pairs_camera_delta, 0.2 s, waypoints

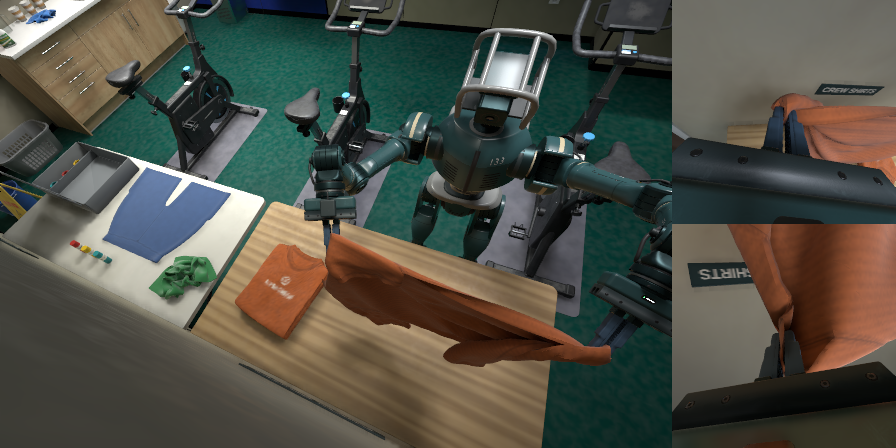R -7 63 694, 5 100 -3, 99 -5 -14, 5. L 448 211 533, -50 85 16, -76 -52 39, 5. Base. Camera 2079, -13 -52 -85

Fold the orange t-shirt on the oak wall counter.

R: position x=-15 y=+46 z=-13 rotation rx=-3.2 ry=+1.1 rz=+2.8 grip=+1 | L: position x=-18 y=+45 z=-12 rotation rx=-0.7 ry=-5.2 rz=-2.0 grip=-2
